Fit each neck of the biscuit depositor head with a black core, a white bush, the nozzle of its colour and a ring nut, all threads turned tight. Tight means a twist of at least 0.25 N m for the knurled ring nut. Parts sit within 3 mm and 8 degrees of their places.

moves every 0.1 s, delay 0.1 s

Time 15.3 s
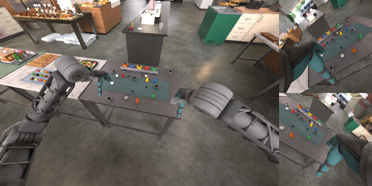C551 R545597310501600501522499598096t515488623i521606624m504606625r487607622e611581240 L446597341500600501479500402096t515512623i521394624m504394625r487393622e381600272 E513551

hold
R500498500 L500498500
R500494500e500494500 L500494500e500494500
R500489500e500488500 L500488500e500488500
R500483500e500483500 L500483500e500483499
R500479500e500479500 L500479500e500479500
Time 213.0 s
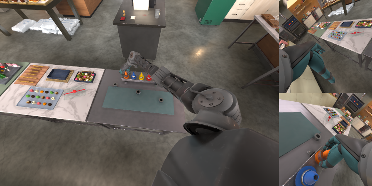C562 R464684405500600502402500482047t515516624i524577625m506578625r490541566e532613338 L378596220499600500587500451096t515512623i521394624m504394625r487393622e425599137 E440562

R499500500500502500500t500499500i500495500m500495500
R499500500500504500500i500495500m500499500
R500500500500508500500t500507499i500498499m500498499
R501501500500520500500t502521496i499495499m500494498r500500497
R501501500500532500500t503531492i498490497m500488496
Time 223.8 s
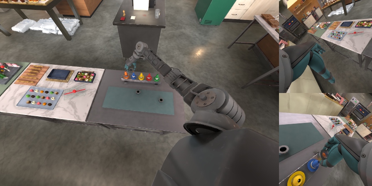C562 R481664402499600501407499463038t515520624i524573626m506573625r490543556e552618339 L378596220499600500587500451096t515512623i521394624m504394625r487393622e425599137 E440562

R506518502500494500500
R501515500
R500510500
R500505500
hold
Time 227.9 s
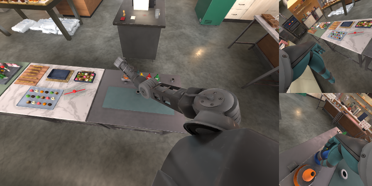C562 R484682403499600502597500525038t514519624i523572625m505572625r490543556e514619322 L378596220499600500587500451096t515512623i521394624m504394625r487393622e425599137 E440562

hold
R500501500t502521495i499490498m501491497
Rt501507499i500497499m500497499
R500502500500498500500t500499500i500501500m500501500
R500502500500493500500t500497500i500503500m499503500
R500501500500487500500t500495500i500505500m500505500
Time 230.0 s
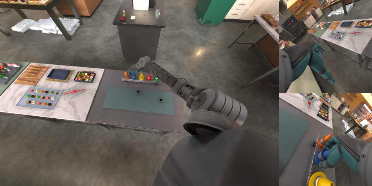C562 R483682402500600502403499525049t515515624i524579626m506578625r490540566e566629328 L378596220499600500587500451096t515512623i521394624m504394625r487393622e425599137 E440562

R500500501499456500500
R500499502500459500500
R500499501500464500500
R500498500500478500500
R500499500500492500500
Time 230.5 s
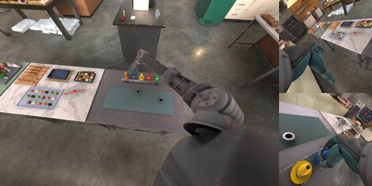C562 R483682403499600502411500454049t515515624i524579626m506578625r490540566e547616340 L378596220499600500587500451096t515512623i521394624m504394625r487393622e426599137 E440562

hold
hold
R500500500
hold
Rt500505500i500494500m500495500
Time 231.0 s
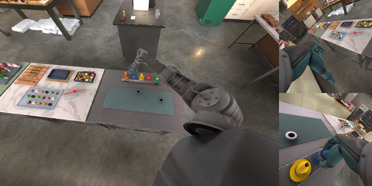C562 R483682403499600502413500451049t515515624i524579626m506578625r490540566e544614341 L378596220499600500587500451096t515512623i521394624m504394625r488393622e426599137 E440562

R499500500
Rt500505500i500494500m500495500
R499500500500501500500t500499500m500495500
R500500500500503500500t500505499i500497499m500498499
R500500500500505500500t501516497i499492498m500494498r500500498
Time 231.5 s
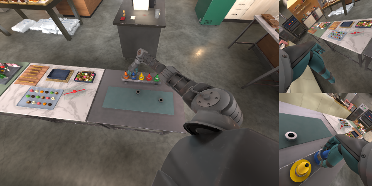C562 R483682403499600502412500452042t515516624i524573626m506573625r490540566e544614341 L378596220499600500587500451096t515512623i521394624m504394625r487393622e425599137 E440562

R501500501500515500500t502527494i499488497m500490497r500500497
R500500501500531500500t503528493i498487497m500488496
R499500500500541500500t503528493i498486497m500487496r500500497e541532475
R499500500500546501500r500500497e530535468
R500500500500548501500i498486497
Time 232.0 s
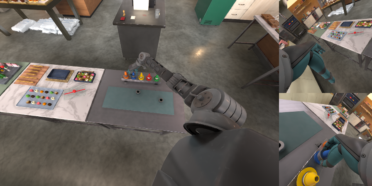C562 R483682403500600502400500499038t515519624i524572625m506572625r490540562e557624335 L378596220500600500587500451096t515512623i521394624m504394625r487393622e425599137 E440562

R500500500500549501500r500500497e514525469
R500500500500549500500
R499500500500550500500r500501497
R499501500500553500500e473521469
R499500500500555500500
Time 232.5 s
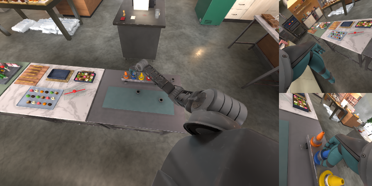C562 R483682403499600501438499579038t514519624i524572625m507572625r490541558e562637319 L378596220499600500587500451096t515512623i521394624m504394625r487393622e425599137 E440562

R499500500500556500500t504528493r500501499
R499500500500556499500
R499500500500556499500e448491498
R499500500500556499500t504528492r499501499e454481513
R500500501500556499500
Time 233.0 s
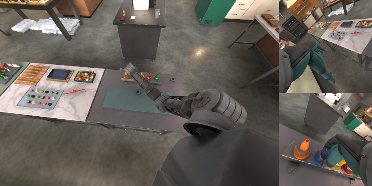C562 R484682403498600501537499593038t514519624i524572625m507572625r490542556e538641308 L378596220499600500587500451096t515512623i521394624m504394625r487393622e425599137 E440562

R499500501500553499500
R499500500500547499500
R499500500499541499500
R499500500499530499500t507529493
R499499500499514499500
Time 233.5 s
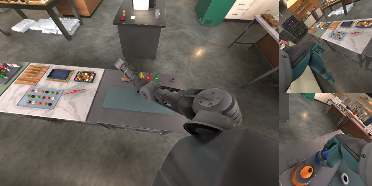C562 R484683403499600502595500532038t513519624i524571625m506572625r489543556e516623319 L378596220499600500587500451096t515512623i521394624m504394625r487393622e426599137 E440562

R500499500499504500500
hold
hold
R499500501500499500500t503515497i499493498m500494498
R499500500500498500500t500500499i500499500m500499500
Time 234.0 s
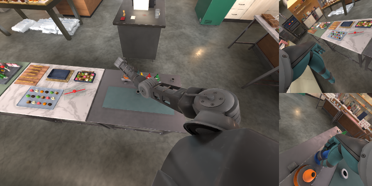C562 R484683403499600502597501524038t514519624i524571625m506572625r489543556e513618323 L378596220499600500587500451096t515512623i521394624m504394625r487393622e425599137 E440562

R499499500499493499500t500498500i500502500m500502500
R499500501499486499500t500496500i500504500m500504500
R499500501500473500500t500496500i500507500m500506500r500499502e523532483
R500500499500460500500t501498500r501498506
R501501498499451500500t501500500i500503500m500502500r501498508
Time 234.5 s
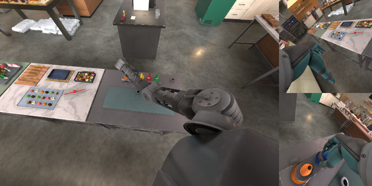C562 R484682403499600502585500553048t514514624i524577625m506577625r489542557e518626318 L378596220499600500587500451096t515512623i521394624m504394625r487393622e426599137 E440562

R499500500500447500500r501498506e552531484
R499499501500445500500r500499505
R500499500500445500500t500501500
R500499500500445501500
R499499501500445501500
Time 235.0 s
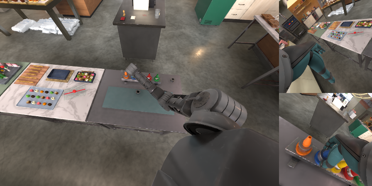C562 R483683403500600501502499600049t515515624i524578625m506578625r490540566e545641311 L378596220500600500587500451096t515512623i521394624m504394625r487393622e425599137 E440562

R500499502500446501500e546487524
R500499502500447501500
R501499502500449501500
R500499502499452501500
R500498502499454501500e496478527
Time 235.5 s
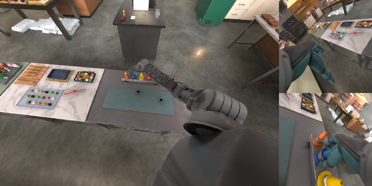C562 R483683402500600502417499556049t515515624i524578625m506578625r490540566e567634323 L378596220500600500587500451096t515512623i521394624m504394625r487393622e425599137 E440562

R500498502499455500500
R500499502499455500500
R500499502500457500500
R500499501500460500500
R500500500500463500500
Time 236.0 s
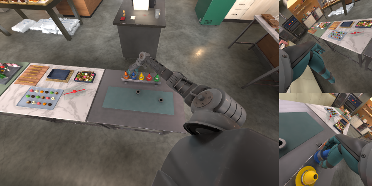C562 R483683403500600502402500478049t515515624i524578625m506578625r490540566e557622336 L378596220499600500587500451096t515512623i521394624m504394625r488393622e425599137 E440562

R499499500500475500500
R500499500500490500500
hold
hold
R499500500t500504500i500496500m500497500
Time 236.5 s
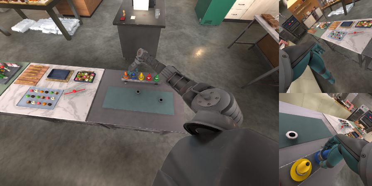C562 R484683403499600501413500451049t515515624i524578625m506578625r490540566e543613341 L378596220499600500587500451096t515512623i521394624m504394625r487393622e425599137 E440562

Rt500505500i500495500m500495500
R500500500500501500500i500495500
R500500500500502500500t500499500i500495500m500495500
R499500500500504500500i500499500m500495500
R500500500500508500500t501500500m500501500
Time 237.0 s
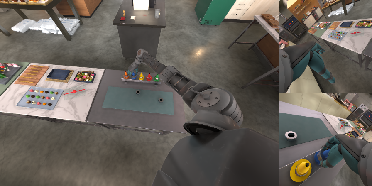C562 R483682403499600502412500453042t515517624i524573626m506573625r490540566e544614341 L378596220499600500587500451096t515512623i521394624m504394625r487393622e425599137 E440562

R501501501500523500500t501512499i499496499m500498499r500501499
R501501500500537500500t502523496i499490498m500493498r500500497
R500501498500545501500t503529493i498486497m499487496e537535470
R498501498500548501500r500500497e519540460
R499501499500551501500t505528493i498485497m499486496r500500497e509536459
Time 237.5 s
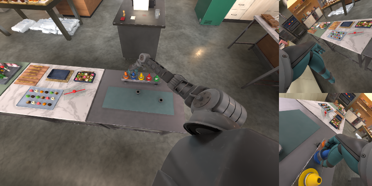C562 R483683403500600502400500508038t513519624i524573625m506572625r490540563e559625333 L378596220500600500587500451096t515512623i521394624m504394625r488393622e425599137 E440562

R499501500500552501500m500487496
R499501500500552500500t507528493r500500497e492524466
R499501500500554500500r500501497
R499501499500556500500
R499501499501556500500
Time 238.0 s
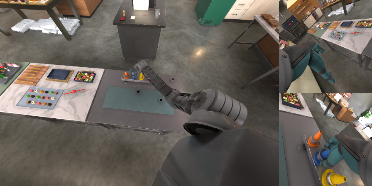C562 R484682403499600501450499587038t514519624i525572626m506571625r490541559e557640314 L378596220499600500587500451096t515512623i521394624m504394625r487393622e425599137 E440562

R498501500501556500500t505529492m500488496r500501498
R498501500500556499500e451491497
R497501500500556499500e460482515
R498501500500556499500t506529492r500501499e460474523
R499500501500555499500
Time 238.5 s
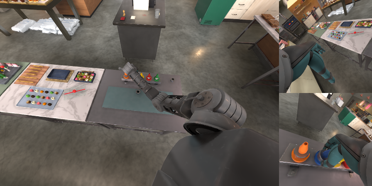C562 R484683403498600501550500587038t512518624i525571626m506571625r490542556e535639309 L378596220499600500587500451096t515512623i521394624m504394625r488393622e425599137 E440562

R499500501500549499500
R499500501500542499500t509529492
R499500501500534500500
R499500501500519500500
hold
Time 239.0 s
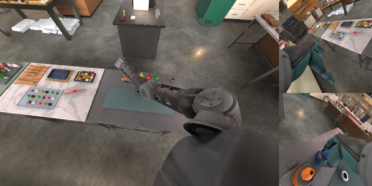C562 R484683403499600502596501527038t512519624i525571626m505571625r490543556e515620322 L378596220499600500587500451096t515512623i521394624m504394625r488393622e426599137 E440562

R499500501500501499500
hold
R499500502500500500500
Rt506519496i498491498m500492498
R499500502500499500500t502505500i499498500m500498500
R499500502500497500500t500499500i500502500m500501500
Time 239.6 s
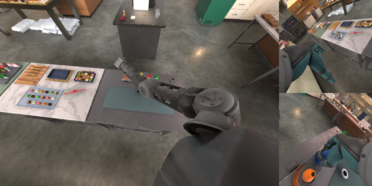C562 R484683403499600502597500524038t513519624i524571626m505571625r490543556e513617323 L378596220499600500587500451096t515512623i521394624m504394625r487393622e425599137 E440562

R499500501500492500500t500497500i501504500m500504500
R499500501500484500500t501495500i501507500m500506500r500500501
R500500500499470500500t502497500i500506500m501506500r500499505
R500500499499457500500t502499500i499503500m501503500r500497506e539541478
R500501498500450500500t502501500r500498507
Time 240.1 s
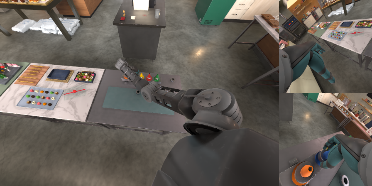C562 R484683404499600502588500548049t513513624i525578626m505577625r490542557e519627318 L378596220499600500587500451096t515512623i521394624m504394625r487393622e426599137 E440562

R499501500500447500500t501502500r500499505
R499500500500445500500r500500504
R500499501501445500500
R501499501500445501500
R500499501500445501500
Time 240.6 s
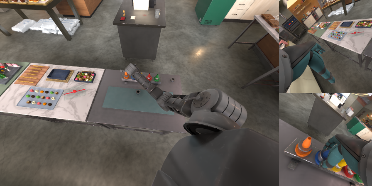C562 R483683403500600502508498600049t515515624i524579626m506578625r490540565e546641311 L378596220500600500587500451096t515512623i521394624m504394625r487393622e425599137 E440562

R500499502500446501500
R500499502500447501500
R500499502499450501500
R500499502499453501500
R500499502499454501500e494479526
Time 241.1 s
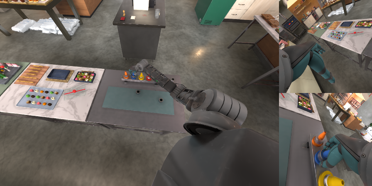C562 R483683402500600502420499561048t515515624i524579626m506578625r490540566e566634323 L378596220500600500587500451096t515512623i521394624m504394625r487393622e425599137 E440562

R500499502499453501500
R500499501500453500500
R500499502500458500500
R500500501500462500500
R500499500500466500500
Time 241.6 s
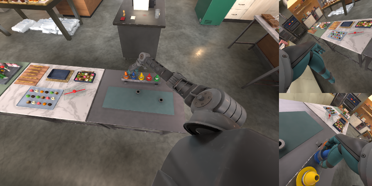C562 R483683403500600502402500481048t515515624i524579626m506578625r490540566e555622336 L378596220499600500587500451096t515512623i521394624m504394625r488393622e425599137 E440562

R500499500500479500500
hold
hold
hold
R499499500t500505500i500494500m500495500
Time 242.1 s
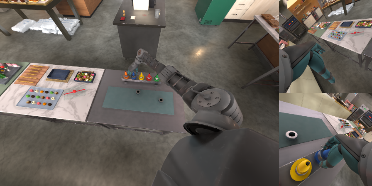C562 R484683403499600502413500451048t515515624i524579626m506578625r490540566e543613341 L378596220499600500587500451096t515512623i521394624m504394625r487393622e425599137 E440562

hold
Ri500494500m500495500
R500501500500502500500t500499500i500499500m500495500
R500501500500504500500t501500500i500498500m500499500
R500501500500508500500t501511499i499494499m500496499r500500499
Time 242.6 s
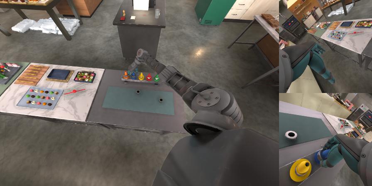C562 R483683403499600502412500452041t514517624i524574626m506573625r490540566e544614341 L378596220499600500587500451096t515512623i521394624m504394625r488393622e425599137 E440562

R500501500500521500500t502522495i499489497m500492497r500500497
R501501500500534500500t503529492i498486496m500488495
R500500499500541501500m500489496r500500497e536533473
R499500500500546501500t504528493i498485497m499487496r500500497e525534467
R499500500500549501500
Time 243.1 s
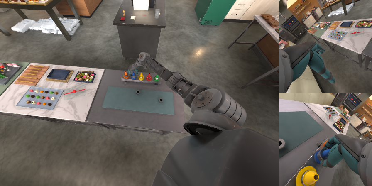C562 R483683403500600502400500495038t513520624i524573625m506572625r490540563e558625334 L378596220500600500587500451096t515512623i521394624m504394625r487393622e425599137 E440562

R499500500500549501500t505528493r500500497e512524469
R499500500500549500500
R499500500500551500500t505528492r500501497
R499500500501554500500
R499500500501556500500
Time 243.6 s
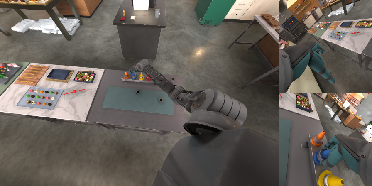C562 R483683403499600501435499576037t514519624i524572626m505571625r490541559e561638318 L378596220499600500587500451096t515512623i521394624m504394625r487393622e425599137 E440562

R498500500500557500500r500501498
R498500501500556499500
R498500501500556499500e450488503
R498500501500556499500
R499500501500556499500e452470522
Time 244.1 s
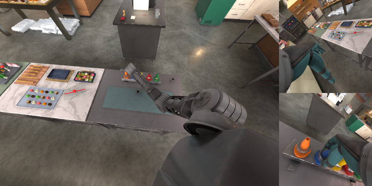C562 R484683403498600501533500595037t513519624i524572626m505571625r490542556e537640309 L378596220499600500587500451096t515512623i521394624m504394625r487393622e425599137 E440562

R498500501500551499500m501490497r500501500
R499500501500544499500
R499500501500538499500
R499499501500526499500t509529493
R499499501500511499500
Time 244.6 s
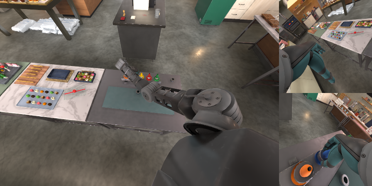C562 R484684403498600502594501534037t511519624i524571625m506571625r490543556e516622321 L378596220499600500587500451096t515512623i521394624m504394625r488393622e425599137 E440562

hold
hold
Rt508526494i498488497m499490497
R499499502500498500500t503512498i499494499m500495499
R499499502500493500500t500499500i500501500m500501500
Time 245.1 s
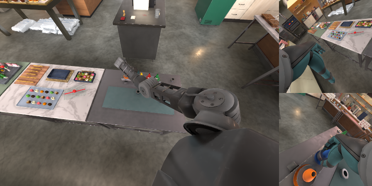C562 R484683403499600502597500525038t512519624i524571626m506571625r490543556e513618323 L378596220499600500587500451096t515512623i521394624m504394625r487393622e425599138 E440562

R499500502500486500500t500497500i500502500m501503500
R499500502500473500500t500496500i500504500m501505500
R499500500499459499500t501496500i500507500m500506500r500499503
R500501498500451499500t502498500i500505500m500505500r500498506
R500500499500447500500t502500500m500502500r500498508e552532482
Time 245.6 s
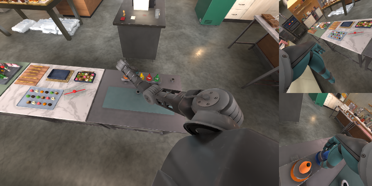C562 R484683403499600502580500560047t512514624i524576626m507576625r490543556e522630315 L378596220499600500587500451096t515512623i521394624m504394625r487393622e425599137 E440562

R500499501500445500500t502502500
R500499501500445500500r500499504
R499499500500445501500
R499499501500445501500r500500502e552497515
R500499502500446501500r500500501
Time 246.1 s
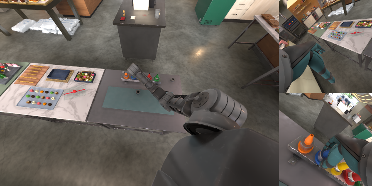C562 R483684403500600501491499600049t515515624i524579626m507578625r490540565e550641311 L378596220500600500587500451096t515512623i521394624m504394625r487393622e425599137 E440562

R501499502500447501500
R500499501500449501500
R500499502499452501500
R500499502499454500500
R500499502499455500500
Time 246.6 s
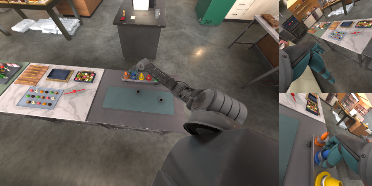C562 R483683402500600502413499549049t515515624i524579626m507578625r490540566e567631326 L378596220500600500587500451096t515512623i521394624m504394625r487393622e425599137 E440562

R500499502499455501500
R500499501499458501500
R500499501500462500500
R500500500500464500500
R500499500500474500500
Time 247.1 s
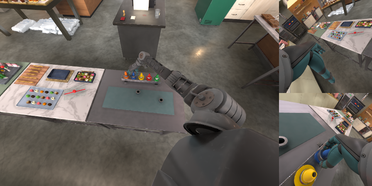C562 R483683403499600502404500472049t515515624i524579626m507578625r490540566e552619338 L378596220499600500587500451096t515512623i521394624m504394625r487393622e425599137 E440562

R500499500500488500500
hold
hold
Rt500501500i500498500m500499500
R499500500t500505500i500495500m500495500
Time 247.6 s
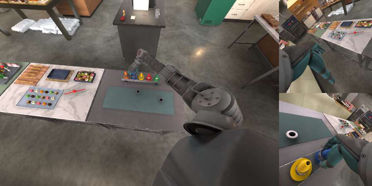C562 R484683403499600501413499451049t515515624i524579626m507578625r490540566e542612342 L378596220499600500587500451096t515512623i521394624m504394625r487393622e425599137 E440562

Ri500495500
R500500500500501500500i500494500m500495500
R500500500500502500500t500499500i500499500m500495500
R500500500500504500500m500495500
R500500500500508500500t501510499i499494499m500496499r500500499
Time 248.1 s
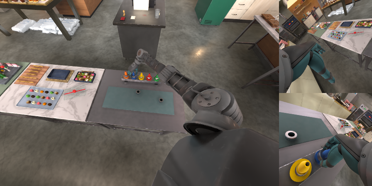C562 R483683403499600501412500452041t515517624i524574626m507573625r490540566e543613341 L378596220499600500587500451096t515512623i521394624m504394625r487393622e425599137 E440562

R501501501501521499500t502522496i499489498m499493497r500500497
R501501500500533500500t503526494i499488497m499491496
R500500498500540501500t503522495m499492497r500500497e536533473
R499500499500545501500t504523494i499488497m500491497r500500497e520539461
R499500499500550501500t505526493i498486497m500489496e510537458
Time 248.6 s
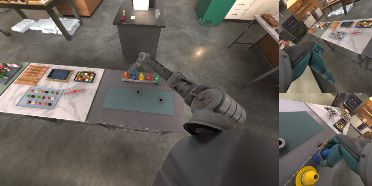C562 R483683403500600502400500494037t513520624i524573625m506572625r490540563e558624334 L378596220500600500587500451096t515512623i521394624m504394625r488393622e425599137 E440562

R499500500500552501500r500500497
R499500500500552500500t506526493r500501497e495525466
R499500500500553500500
R498500500500555500500
R498500500501554500500r500501498
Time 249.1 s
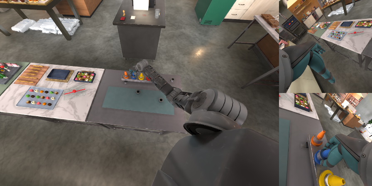C562 R484683403499600501437499578037t514520624i524573625m506571625r490541558e558640315 L378596220499600500587500451096t515512623i521394624m504394625r488393622e425599137 E440562

R498500500501552500500
R498500500500553499500e455495494
R497500501500555499500m500490497r500501499e459486510
R497500501500556499500e462478521
R499500501500556499500
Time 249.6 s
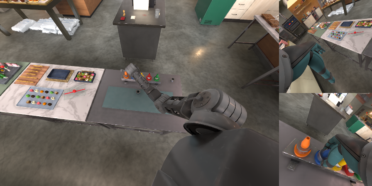C562 R484684403498600501531500595037t513519624i523572625m506571624r490542556e537640308 L378596220499600500587500451096t515512623i521394624m504394625r487393622e425599138 E440562

R499500502500551499500
R498500501500543499500t508528493i499488497
R499499502500538499500
R499499501500528499500
R499499501500513499500
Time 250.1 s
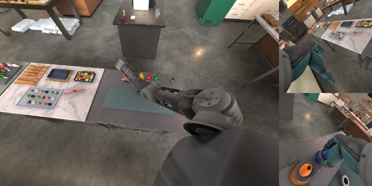C562 R484684403499600502593501536037t511519624i524571625m506571624r490543556e516622320 L378596220499600500587500451096t515512623i521394624m504394625r487393622e425599138 E440562

Rt510528493
hold
R499499502500500500500
hold
hold
